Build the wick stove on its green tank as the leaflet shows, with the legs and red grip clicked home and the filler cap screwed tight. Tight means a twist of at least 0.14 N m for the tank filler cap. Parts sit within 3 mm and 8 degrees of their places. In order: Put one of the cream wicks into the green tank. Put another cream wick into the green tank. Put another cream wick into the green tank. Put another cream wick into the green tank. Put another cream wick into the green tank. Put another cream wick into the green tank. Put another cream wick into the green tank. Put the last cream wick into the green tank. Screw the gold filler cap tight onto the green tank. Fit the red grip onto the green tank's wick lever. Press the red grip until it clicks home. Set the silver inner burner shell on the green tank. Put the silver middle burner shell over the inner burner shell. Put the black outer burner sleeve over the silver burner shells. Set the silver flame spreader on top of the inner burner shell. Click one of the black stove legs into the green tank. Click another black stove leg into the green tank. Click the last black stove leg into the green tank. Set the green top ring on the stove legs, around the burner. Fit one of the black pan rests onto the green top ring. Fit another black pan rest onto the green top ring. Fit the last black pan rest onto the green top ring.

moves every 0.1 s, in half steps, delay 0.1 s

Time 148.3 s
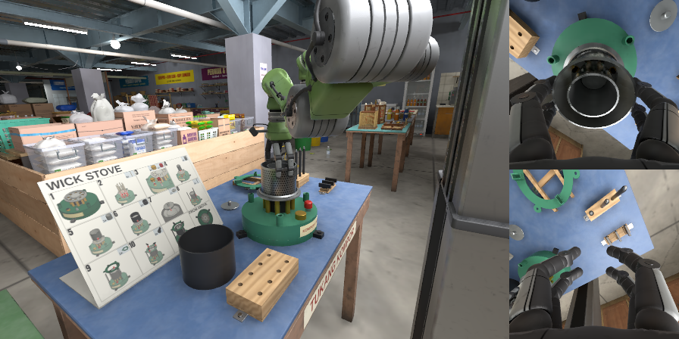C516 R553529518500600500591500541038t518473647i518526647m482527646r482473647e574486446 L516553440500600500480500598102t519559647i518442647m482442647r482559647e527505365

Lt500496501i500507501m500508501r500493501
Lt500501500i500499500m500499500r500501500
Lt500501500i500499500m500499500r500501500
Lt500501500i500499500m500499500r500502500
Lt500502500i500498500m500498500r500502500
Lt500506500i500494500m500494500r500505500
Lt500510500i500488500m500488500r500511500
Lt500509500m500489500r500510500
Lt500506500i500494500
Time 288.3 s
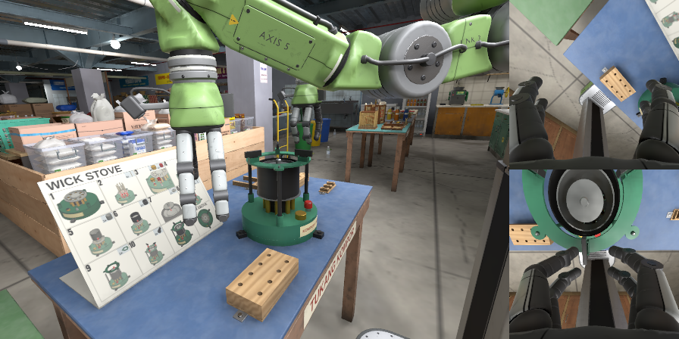C516 R538528433502600499553500585043t519470646i518530646m482529646r482471646e610488436 L480530333500600500480500598126t518583641i518418642m482418642r482583642e553488347

R583508594
R584508596
R584512596502500499500
R582512592
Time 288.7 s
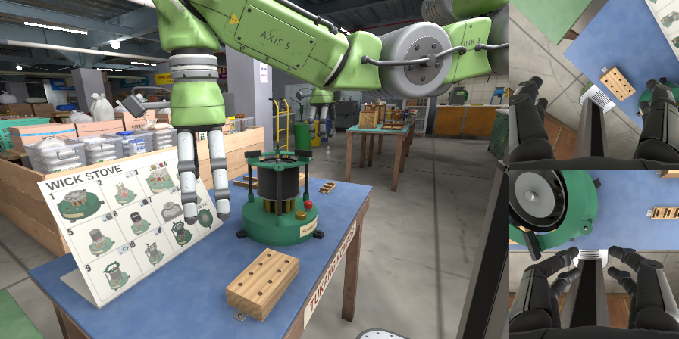C516 R554529453500600498553501585044t519470646i518530646m482529646r482470646e625491438 L480530333500600500480500598126t518583641i518418642m482418642r482583642e553489347

R576512586504500500500
R561508571
R545506550502500499500
R526504527
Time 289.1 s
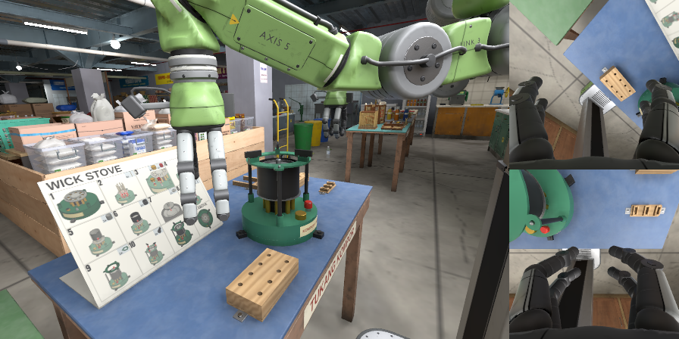C516 R569531470499600500553501585044t519470646i518530646m482529646r482470646e634491436 L480530333500600500480500598126t518583641i518418642m482418642r482583642e553489347

hold
hold
R503500501
hold
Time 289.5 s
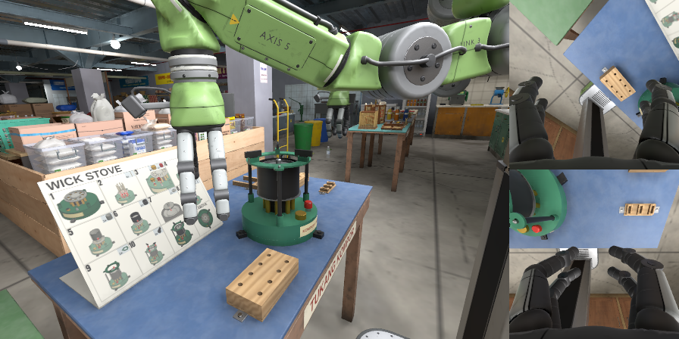C516 R572532473500600500553500584044t519470646i518530646m482529646r482470646e635491435 L480530333500600500480500598126t518583641i518418642m482418642r482583642e553489347

hold
hold
hold
hold
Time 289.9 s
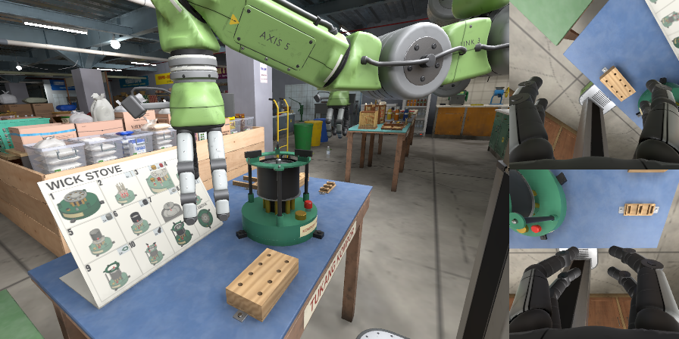C516 R572532474500600500553500584044t519470646i518530646m482529646r482470646e635491435 L480530333500600500480500598126t518583641i518418642m482418642r482583642e553489347

hold
hold
hold
hold
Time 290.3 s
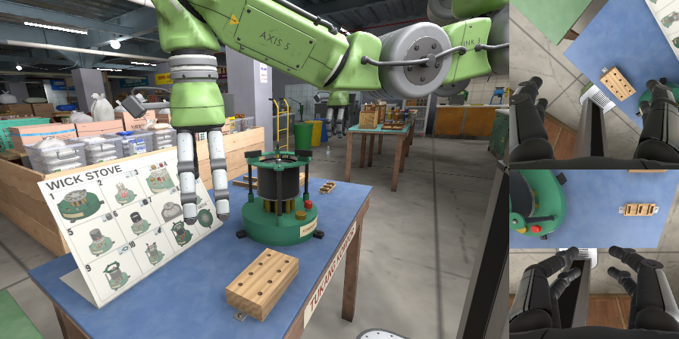C516 R572532474500600500553500584044t519470646i518530646m482529646r482470646e635491435 L480530333500600500480500598126t518583641i518418642m482418642r482583642e553489347

done
